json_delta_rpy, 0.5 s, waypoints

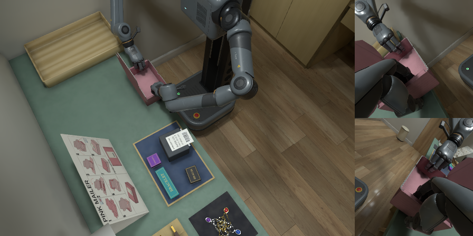R 418 -112 823, 1 0 -100, 3 100 0, 24, tips 16 26 123, 25 66 124, 6 67 124, -13 40 67. L 430 128 825, 4 -2 -100, 3 100 -2, 26, tips 17 -26 123, 25 -68 125, 6 -69 125, -13 -40 68. Base. Camera 778 801 2063, -25 -37 -90, -82 57 -1

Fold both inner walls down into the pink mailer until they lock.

{"right": {"position": {"x": 1.0, "y": -6.5, "z": -2.0}, "rotation": {"roll": -0.3, "pitch": 1.0, "yaw": -0.5}, "grip": 0.11, "thumb": {"thumb_x": 0.1, "thumb_y": -0.1, "thumb_z": 0.0}, "index": {"index_x": -1.0, "index_y": -6.9, "index_z": -2.0}, "middle": {"middle_x": 0.0, "middle_y": -7.0, "middle_z": -3.0}, "ring": {"ring_x": -0.1, "ring_y": 0.4, "ring_z": 2.1}}, "left": {"position": {"x": 0.5, "y": 7.0, "z": -9.9}, "rotation": {"roll": 1.0, "pitch": -13.2, "yaw": -0.1}, "grip": 0.11, "thumb": {"thumb_x": 0.0, "thumb_y": -0.5, "thumb_z": 0.1}, "index": {"index_x": -0.2, "index_y": 7.6, "index_z": -2.3}, "middle": {"middle_x": 0.0, "middle_y": 7.5, "middle_z": -2.9}, "ring": {"ring_x": -0.1, "ring_y": -1.8, "ring_z": 7.6}}}
